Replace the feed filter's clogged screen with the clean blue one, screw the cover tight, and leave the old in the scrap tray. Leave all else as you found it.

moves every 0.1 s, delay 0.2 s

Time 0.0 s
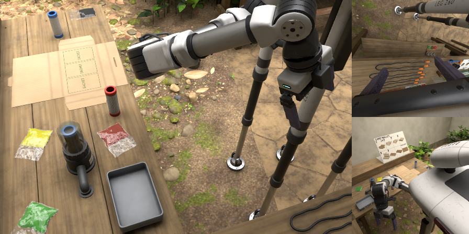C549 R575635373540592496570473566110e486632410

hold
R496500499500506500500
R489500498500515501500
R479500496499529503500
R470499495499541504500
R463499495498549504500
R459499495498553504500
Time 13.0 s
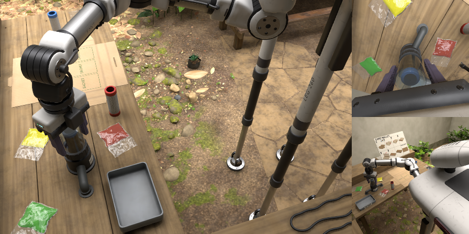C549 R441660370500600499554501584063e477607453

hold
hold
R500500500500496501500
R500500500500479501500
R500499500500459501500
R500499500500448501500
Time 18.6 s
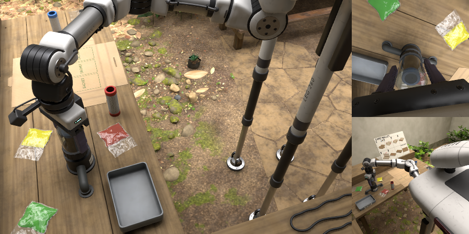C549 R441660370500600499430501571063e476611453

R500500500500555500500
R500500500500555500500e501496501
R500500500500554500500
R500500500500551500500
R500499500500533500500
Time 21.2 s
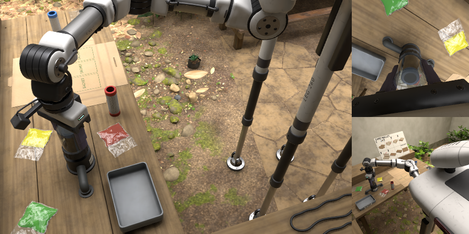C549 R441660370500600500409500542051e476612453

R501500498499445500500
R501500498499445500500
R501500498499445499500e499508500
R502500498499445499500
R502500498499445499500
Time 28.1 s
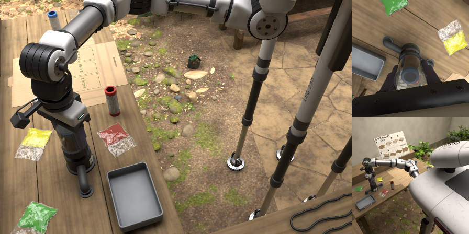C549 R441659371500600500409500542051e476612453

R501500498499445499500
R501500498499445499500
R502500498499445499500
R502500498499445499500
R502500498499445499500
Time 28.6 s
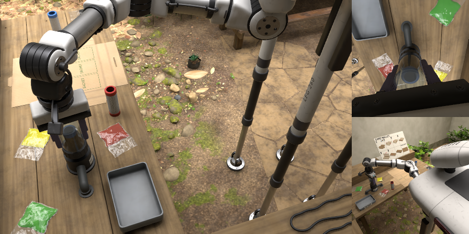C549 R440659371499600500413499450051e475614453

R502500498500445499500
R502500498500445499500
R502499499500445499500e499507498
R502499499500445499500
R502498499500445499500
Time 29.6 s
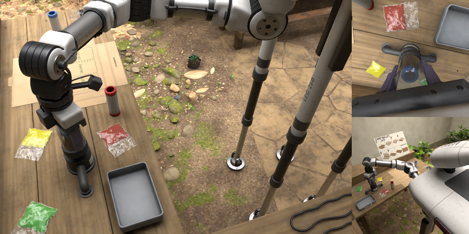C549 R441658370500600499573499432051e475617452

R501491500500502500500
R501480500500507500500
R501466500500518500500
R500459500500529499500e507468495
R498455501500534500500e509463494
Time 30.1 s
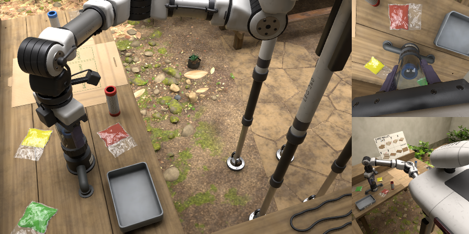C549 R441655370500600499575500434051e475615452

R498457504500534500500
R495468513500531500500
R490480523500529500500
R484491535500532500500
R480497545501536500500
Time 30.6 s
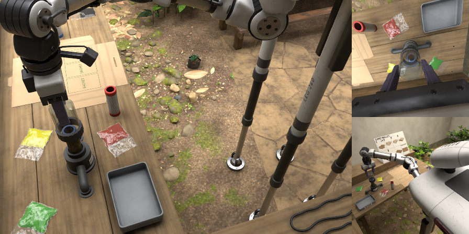C549 R440635372500600499531499405051e478601450

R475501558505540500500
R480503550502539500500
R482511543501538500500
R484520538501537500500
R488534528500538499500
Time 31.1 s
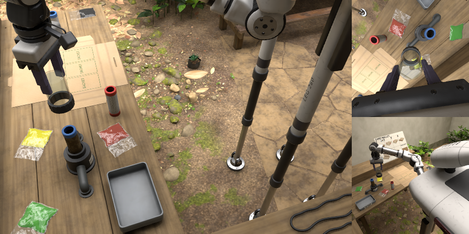C549 R432633393500600499469499405051e480599466

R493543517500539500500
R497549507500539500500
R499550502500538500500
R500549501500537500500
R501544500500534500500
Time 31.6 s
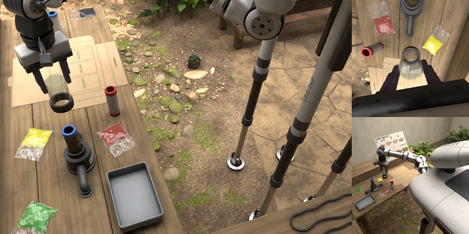C549 R426652405500600499413500451051e480607477

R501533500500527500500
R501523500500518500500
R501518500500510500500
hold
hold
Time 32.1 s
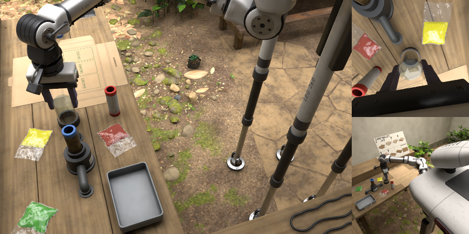C549 R426666406500600499400500494051e479611478

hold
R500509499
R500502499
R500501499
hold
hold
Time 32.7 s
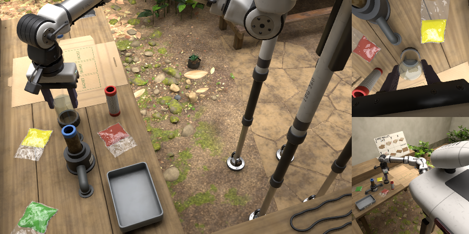C549 R426666406500600499400500498051e479610479

R501501499500499500515
hold
hold
R500501500
hold
hold
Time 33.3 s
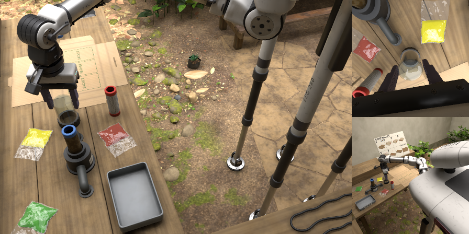C549 R426666405500600500400500498063e479610479

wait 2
R500491500
R500482500499502500500
R500469498496509501500
R500462496494518503500
R503459489492523504500
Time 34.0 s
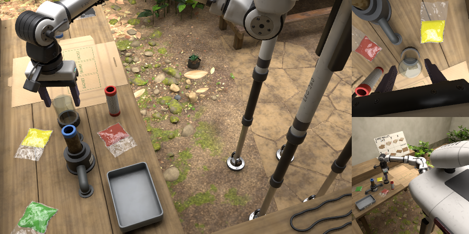C549 R426663405500600499400500498066e480609478

R507464480492525504500
R513475469491526504500
R517486460491527505500
R521495454490529505500e499495490
R522499452490530505500e495502485
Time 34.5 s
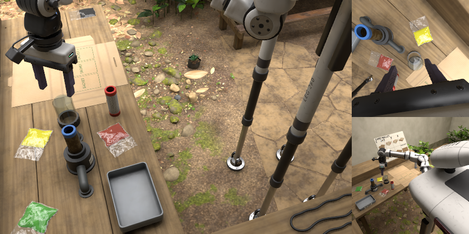C549 R429646398491599488407496536066e483600480

R520501455490528505500
R517501461491524504500
R513501471493518503500e497500485
R510501481496512502500e495508488
R505501490498507501500e495510493
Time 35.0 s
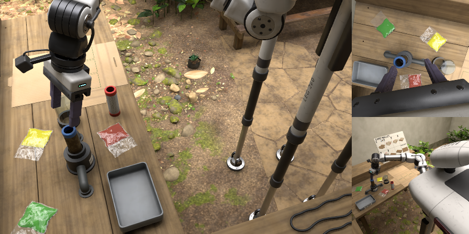C549 R439644376475595480434498575066e481598472

hold
hold
R500500500
hold
R499504499
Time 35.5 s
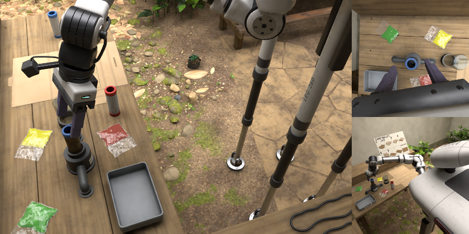C549 R441645370470593480444500583066e480600469

R496512498
R495521498
R495527498
R497527499
R498523499
R499515500
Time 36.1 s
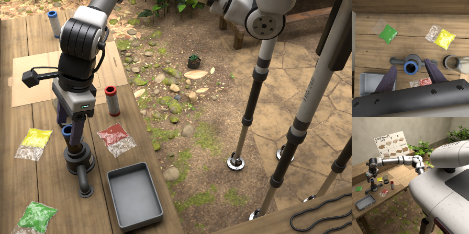C549 R440652370471593480444500583066e479604468

R500507500
hold
hold
R500500500500500500460
R500500500500500500460
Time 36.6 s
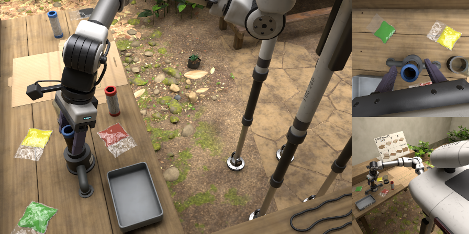C549 R439659369470593480444500583066e478607468

R500500500500500500460
R500500500500500500460
R500500500500500500469
hold
hold
hold
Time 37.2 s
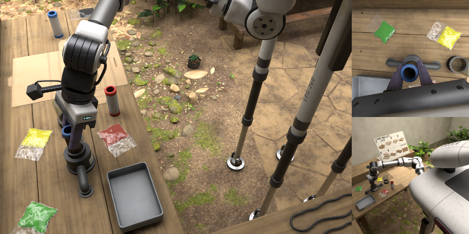C549 R439659369470593480444500583031e478607468

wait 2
R500490500
R500480500
R501469499500498500500
R504465497500496500500
R511469492500495501500
R521478486500495500500
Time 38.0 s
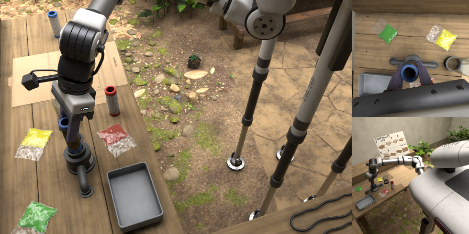C549 R439650369471593479442500582031e479604468

R533489477500494500500
R542496471500493500500
R548500467500492500500
R549501467500492500500
R547507469500492500500
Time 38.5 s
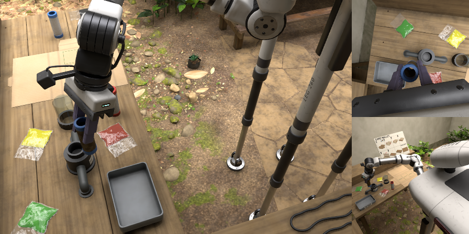C549 R454642359472593476434500575031e480598463

R542515472500492500500
R532526478500493499500
R522533485500493499500
R511531493499495499500
R505523498499496500500
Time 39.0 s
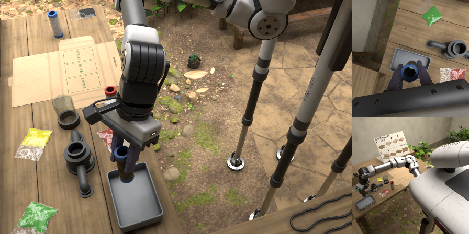C549 R474650345476593473425500566031e479598451

R501513500
hold
hold
hold
R500507500
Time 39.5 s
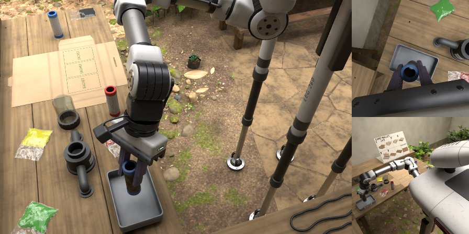C549 R476658344478593471422500562031e478603450

R500514500
R500520500
R500520500
R500518501
R500514501
hold
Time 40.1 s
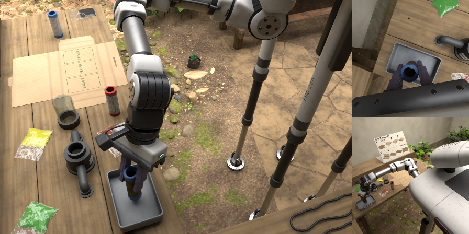C549 R476665344478593471422500562031e477606449

R500502500
hold
hold
R500502500500500500517
hold
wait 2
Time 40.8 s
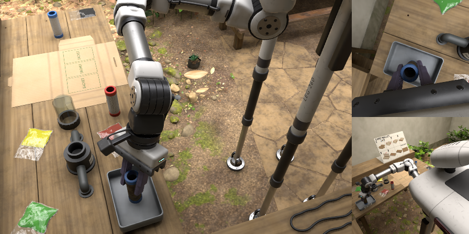C549 R476668344477593471422500562031e477608449

hold
R500500500
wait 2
R500490500500500500518
R500479500
R499464501500502500500
R498457503500504500500
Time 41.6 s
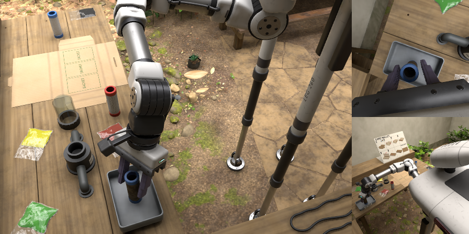C549 R476667344477593471422500562048e477607449

R493458511500506500500
R488467521500507500500
R481480535500509500500
R477491546500510500500
R473498552500510500500e504501547
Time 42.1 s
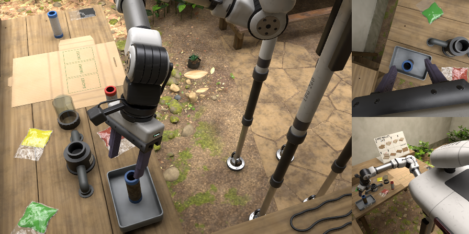C549 R474649348475593473426500568066e479598453

R472500554500510500500e506503547
R472500554501511501500e509502547
R473501554501511501500
R473501554500511500500
R472501554500511500500
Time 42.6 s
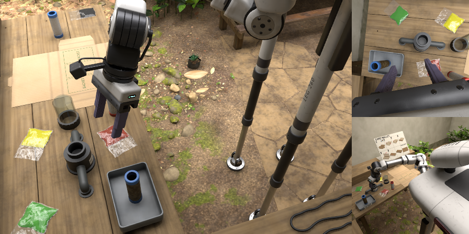C549 R461646374470593478440500580066e482598476

R472500555500511500500
R472500554500511501500
R472501555500511501500
R473501554501510500500
R473501555501511500500
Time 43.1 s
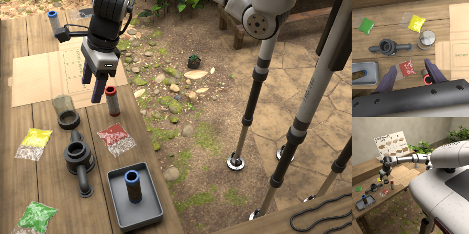C549 R448647401466592483456500590066e491599498

R473501554500511501500
R472501555500511501500
R472500555500511500500e516507521
R473500554500511500500e514508518
R473501554500511501500
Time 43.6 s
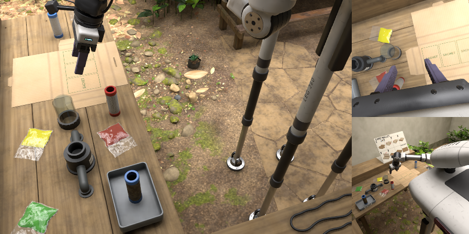C549 R434647429462592490474500596066e500602512

R473501555501511501500
R472500555501511501500
R473500554500510501500
R473501554500511501500
R473501555500511500500
